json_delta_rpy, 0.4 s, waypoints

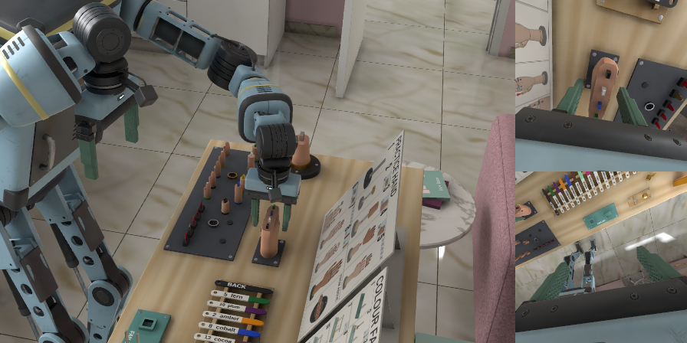R 401 -321 429, 0 0 -100, 0 -100 0, 110. L 543 41 80, 0 0 -100, -98 -19 1, 55. Base. Camera 1004 -1190 1100, -31 77 -56, 92 39 3

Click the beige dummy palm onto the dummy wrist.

{"right": {"position": {"x": -0.1, "y": 0.0, "z": 0.1}}, "left": {"position": {"x": -0.3, "y": -0.1, "z": -5.7}, "rotation": {"roll": -0.1, "pitch": -0.3, "yaw": 0.0}}, "base": {"forward": -0.2, "left": 0.2, "turn_left": 0.0}}
